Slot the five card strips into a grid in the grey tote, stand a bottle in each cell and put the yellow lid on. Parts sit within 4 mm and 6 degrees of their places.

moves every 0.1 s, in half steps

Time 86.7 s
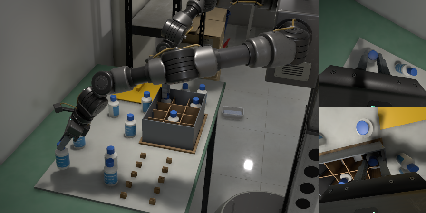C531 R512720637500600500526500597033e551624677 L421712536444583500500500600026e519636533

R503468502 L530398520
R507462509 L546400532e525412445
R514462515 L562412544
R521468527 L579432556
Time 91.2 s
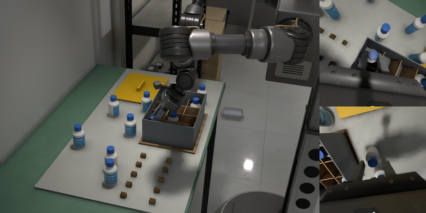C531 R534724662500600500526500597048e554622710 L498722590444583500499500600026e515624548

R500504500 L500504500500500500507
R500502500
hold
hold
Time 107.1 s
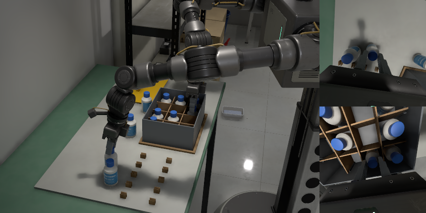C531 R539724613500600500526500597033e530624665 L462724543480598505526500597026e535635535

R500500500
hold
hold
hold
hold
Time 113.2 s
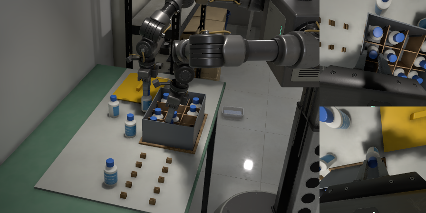C531 R491721642500600500525500597026e529622681 L514715585480598506526500597033e537621528

R501452498 L465430456
R504444498 L446446434
R504434498e507448504 L431468415
R504428493 L426480412
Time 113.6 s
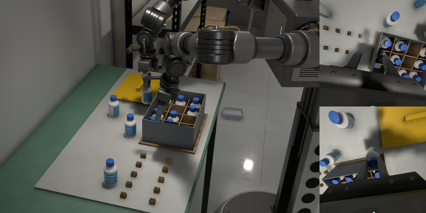C531 R491710642500600500525500597026e529615683 L503706572480598506526500597060e541614519

R509424489 L426490412e517494464
R514424485499502497500 L428492413e513494475
R518428481 L428496413
R523434472 L426500412
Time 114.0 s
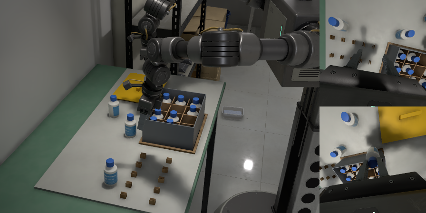C531 R494695638501600500526500597026e532605683 L488704555480598506526499597060e544613513

R533452459 L427504411
R541470450 L427504411
R547488444 L429508412
R546498446 L429512416497500501500
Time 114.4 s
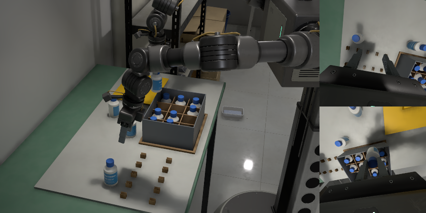C531 R502690628501600500526500597026e533600679 L474706537480598506526499597060e543616514

R540508456 L434522424
R529512466 L441530435
R519516479 L461534456
R510514487 L478532478
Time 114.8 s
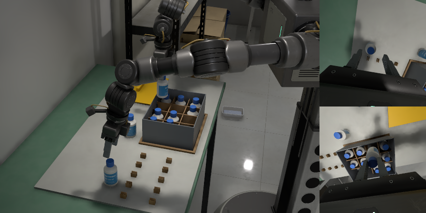C531 R507692622501600500526500597026e533601674 L464711526480598506526500596060e539625523

R505508496 L493520491
hold
hold
R502500501
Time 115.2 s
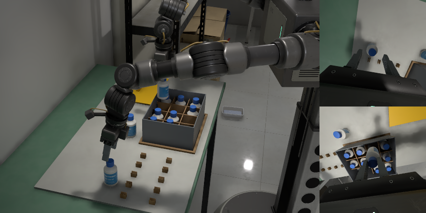C531 R508693622501600500526500597026e533602674 L463713525480598505526500597060e538627524

hold
hold
R500512500 L500506500500498500488
R501528498501500503500 L502510501
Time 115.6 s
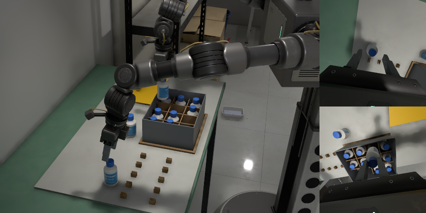C531 R507694622501600500526500597026e533603674 L463714525480598505526500597060e538627524

R501554498 L502520501
R500572500 L501524503
R500590500e489556491 L500528500
R499594502e491558488 L499526502
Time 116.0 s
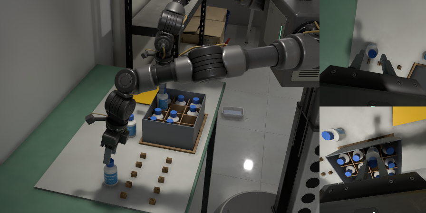C531 R508710621500600500526500597026e531612672 L463719525480598505525500597048e538630525

R500582500 L500526500
R500562500 L503524499
R501538498 L501514498
R500524500 L502508501
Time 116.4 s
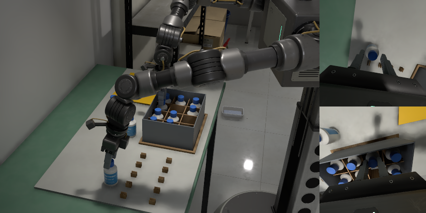C531 R507721621500600500526500597026e530621670 L463723525480598505525500597048e538634526

R502514501 L500504500
R502508501500500500510 L500504500502500501469
R500504500500500500507 L500504500
hold
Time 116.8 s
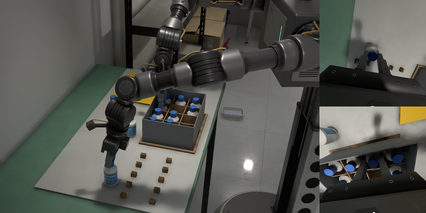C531 R507723621500600500526500597033e530623670 L463724525480598506525500597026e538635526

hold
hold
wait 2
R500494500 L500488500
R500486500 L502470501
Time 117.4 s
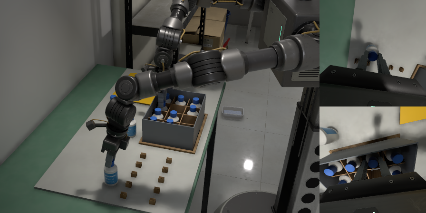C531 R507723621500600500526500597033e530623670 L463723525480598506525500597026e538634526

R502474501 L502442504
R501462503 L508422507
R491454504501500503500 L519402516
R474452505500498504527 L531396525
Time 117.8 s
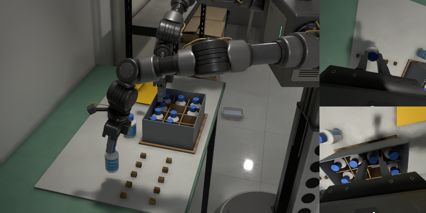C531 R506715622499600500526500597033e530618671 L465707527479598505525500597026e540623521

R453462509501494510500 L548402540
R436474513504492514500 L564416554e534434450
R430486517505490519500 L577438566499502497500e531456456
R425490516505488519500 L585454573e530466462
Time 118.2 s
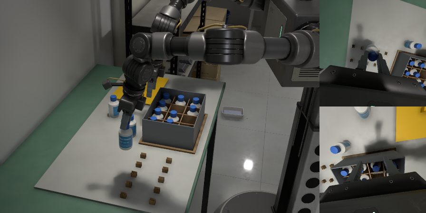C531 R494711625489599502520500598060e531614670 L478692538479598505526500597026e546610511

R424494518504488521500 L591474577e523478469
R423496517502490520500 L592486580e517482480
R424496518501490522500 L594496581e510486492
R425498516502488520500 L594500581
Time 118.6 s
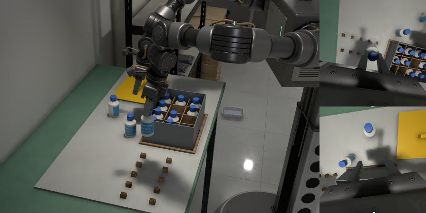C531 R479710628476597503513500599060e531614669 L496689553479598505526501597026e550606506

R424500515501488522500 L596502582
R424502515501490522500 L594502581
R428504516501490522500e495528501 L596502582
R435506512500490519500e495534509 L594504581
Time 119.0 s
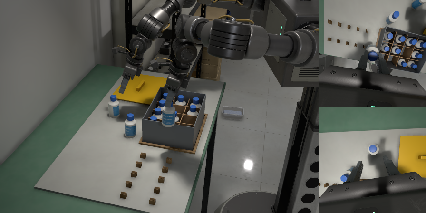C531 R464710631463593502505500600060e530618668 L515689568479598505526500597026e548604509

R445508511500492516500e495536509 L589508578e480468562
R454510510499494513500e497532505 L579514570e479468567
R471510506501494510500 L560516552
R484510504500496507500 L541518533
